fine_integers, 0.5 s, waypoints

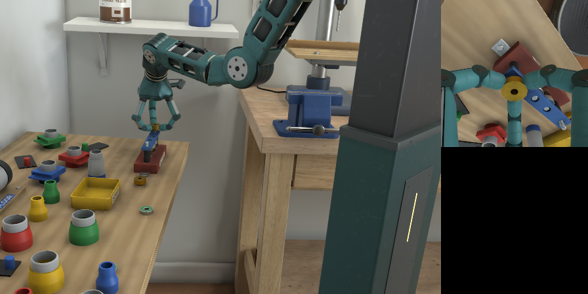R 548 26 72, -2 0 -100, -85 52 2, 24, tips 0 -21 135, 17 10 136, -18 10 135. Base. Camera -500 880 501, 65 -69 -33, -72 -70 6
54835,2581,7183,15327,-27253,-171,2419,0,-2071,13481,1749,1010,13551,-1755,1013,13514,0,0,0

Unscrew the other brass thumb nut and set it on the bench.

54940,2674,7222,18982,-25062,16,2792,0,-2308,13492,1956,1172,13598,-1929,1156,13547,25,1,1
